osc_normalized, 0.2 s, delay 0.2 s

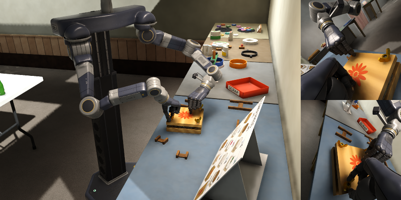R 432 50 926, 0 0 -100, -2 100 0, 4, tips 3 34 122, 18 61 126, 7 45 62, -10 43 56, -22 42 51. L 460 179 919, 1 -25 -97, -3 97 -25, 0, tips 21 -44 80, 17 -50 125, 6 -44 74, -10 -40 67, -22 -39 60. Base. Camera 1378 -848 1658, -70 57 -44, 65 76 -5

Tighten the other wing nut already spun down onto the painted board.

[0.000, 0.001, 0.054, -0.002, -0.003, 0.057, 0.72, 0.021, 0.000, 0.003, -0.010, -0.008, -0.001, 0.000, 0.000, 0.021, 0.001, -0.010, 0.013, -0.001, -0.002, 0.011, 0.000, 0.000, 0.000, 0.000, 0.000, 0.000, 1.00, 0.000, 0.000, 0.000, 0.000, 0.000, 0.000, 0.000, 0.000, 0.000, 0.000, 0.000, 0.000, 0.000, 0.000, 0.000, 0.000, 0.000, 0.000]
